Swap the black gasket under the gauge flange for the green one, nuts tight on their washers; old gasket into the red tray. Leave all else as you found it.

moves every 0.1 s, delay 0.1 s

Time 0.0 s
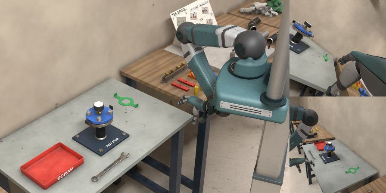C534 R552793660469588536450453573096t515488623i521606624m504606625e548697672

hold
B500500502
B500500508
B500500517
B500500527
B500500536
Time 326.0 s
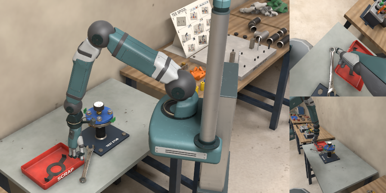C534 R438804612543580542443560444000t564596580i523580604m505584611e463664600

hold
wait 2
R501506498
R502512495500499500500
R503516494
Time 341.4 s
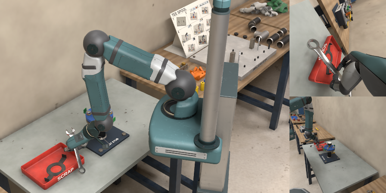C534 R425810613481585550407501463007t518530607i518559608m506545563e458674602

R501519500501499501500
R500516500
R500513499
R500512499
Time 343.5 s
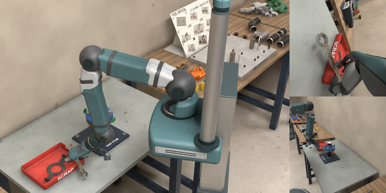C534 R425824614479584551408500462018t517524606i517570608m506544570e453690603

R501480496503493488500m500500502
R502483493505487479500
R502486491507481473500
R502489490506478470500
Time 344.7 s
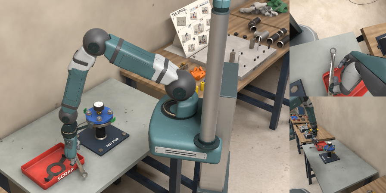C534 R428809606512580559479560423018t517524606i517571607m506544574e459669593

hold
hold
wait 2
Rt513506503i499508505m500500505
Rt536524501i500528510m499511532
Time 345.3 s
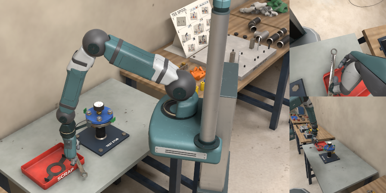C534 R429809605514580559482560422018t517524606i517571607m506544574e459669593

Rt548543490i503553503m497553551
Rt539558475i508561487m498598531
Rt510560465i508545480m499600497
Rt492544471i508522485
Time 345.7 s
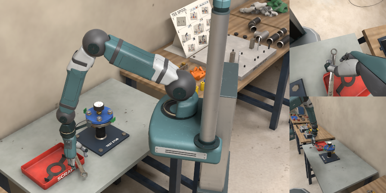C534 R429809605514580559482560422029t565560601i519620614m504588626e459669593

Rt488524483i504503497m501518487
Rt494508494i501491507m501497502
Rt500499502i498469514m501477513
Rt503496504i497452508m500455512
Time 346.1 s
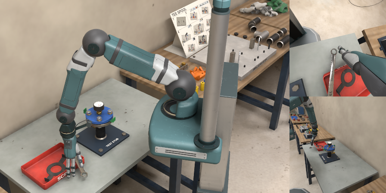C534 R429809605514580559482560422025t560603573i526638602m504648607e459669593

Rt505493506i498453500m500445502
Rm500457493
hold
Ri500495496
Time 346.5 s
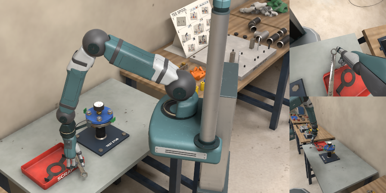C534 R429809605514580559482560422000t563597578i523586609m505592615e459669593

Rt501499501i500497497m500498499
R500502500
R500510500
R500519500
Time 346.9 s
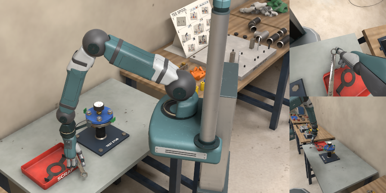C534 R429809605514580559482560422000t565596580i523581605m505584611e458670593

R500527500
R500530500
R503526501500503501500
R504518502500507501500
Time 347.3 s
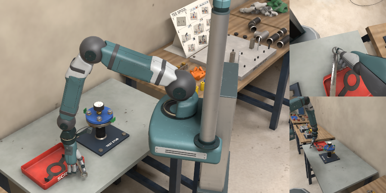C534 R429819605514580559482560422000t565595580i523581605m505584611e455678594

R507509503500512500500
R509503504500515500500
R511500504500517500500t499500500
R511500503500518500500
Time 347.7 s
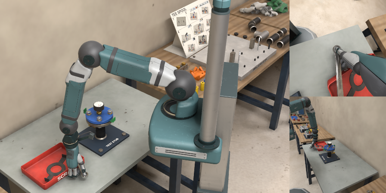C534 R431824606522580556471560426000t565595580i523581605m505584611e454682596

R511500502500518500500
R511500502500518500500
R511500502500516500500
R509500501500514500500
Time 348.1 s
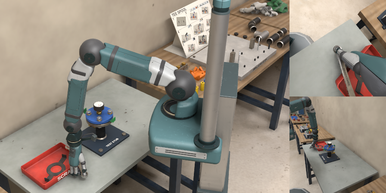C534 R436824607536580549453560436000t564595580i523581605m505584611e454681598

R505500500500509500500
hold
Rt501501500
hold
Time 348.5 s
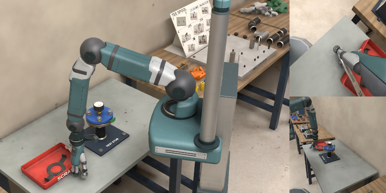C534 R439824607542580543445560443000t564595580i523581605m505584611e455680599

Ri499487493m500485492
hold
Ri499487493m500486492
Ri500497498
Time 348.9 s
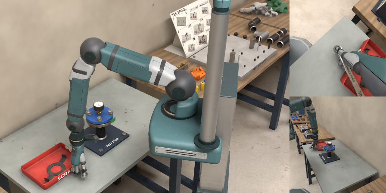C534 R439824607542580543445560442000t565596580i522572600m505573605e455680599

Ri500496498m500496497
Ri500495497m500495496
R500499500t499500500i500494496m500494495
Ri500493494m500493494
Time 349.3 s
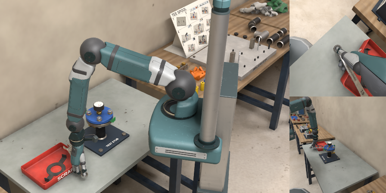C534 R439824607542580543445560442000t565596580i522567598m505567601e455681599

Ri500494494m500494494
Ri500495495m500495494
hold
Rm500497497
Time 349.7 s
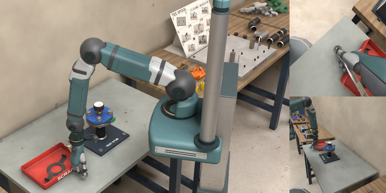C534 R439824607542580543445560442000t565595581i522562592m505560596e455680599

Ri500498498
hold
Ri500499499
hold
R500497500i500501501m500502502
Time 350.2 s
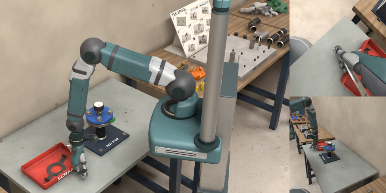C534 R439824607542580543445560442000t565595581i522562592m504557594e455680599

R500495500i500503504m500507506
Ri500505505m500509508
R500498500i500505505m500511507
Rm501510505
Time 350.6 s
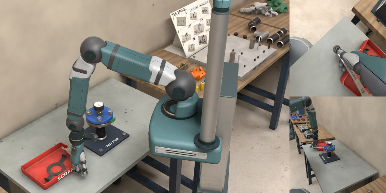C534 R439823607542580543445560442000t565595580i522566597m504564601e455679599

Ri501502502m501505502
hold
Rm500499500
Rt499500499
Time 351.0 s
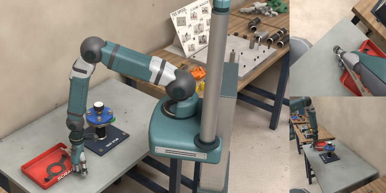C534 R439823607542580543445560442000t565596580i523569599m505571604e455679599

hold
Ri499500499
hold
Ri499498498m500494495
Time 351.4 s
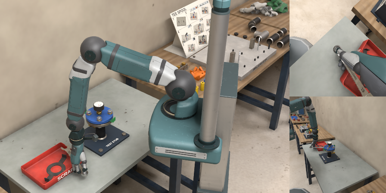C534 R439823607542580543445560442000t564595579i523569599m505570604e455679599

R500498500t501500500i500497498m500496497
R500497500i500495497m500495496
Ri500494496m500495495
Ri500493495m500494494
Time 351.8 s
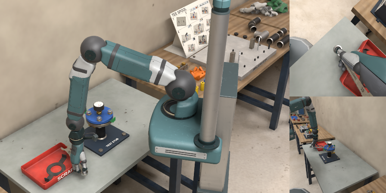C534 R439822607542580543445560442000t564595580i522566597m505566600e455679599

Ri500494495m500494494
Ri500495495m500496495
Ri500497497m500497497
Rm500498497
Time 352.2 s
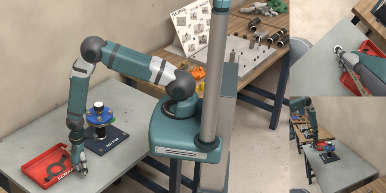C534 R439822607542580543445560442000t565595580i522561592m505559595e455679599

R500498500
R500490500i500499499m500499499
R501479501m500499499
R504463504500498501500
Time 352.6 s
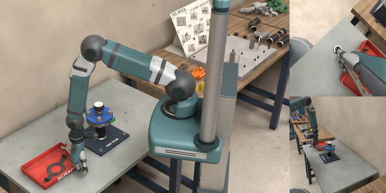C534 R439820607542580543445560442000t565594580i522562591m505558594e456678599

R510450509500495500500
R520444517500490500500
R529444525500486500500i500499500
R535445530500485500500
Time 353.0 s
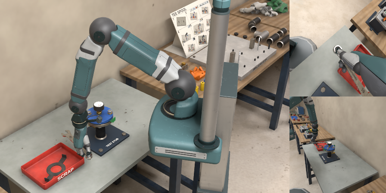C534 R445800612537580547451560437000t565595580i522562592m505558593e465661600

R537447532500484500500
R541454535500483500500
R546464539500482499500
R550477544500482499500
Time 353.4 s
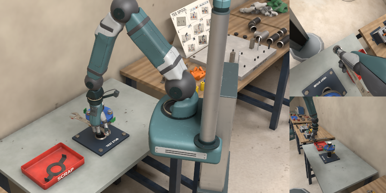C534 R460780626525580555466560428000t565595580i523562592m505558593e484642604

R553488547500482500500
R554496548500483500500
R554500548500484500500
R554504548500485500500
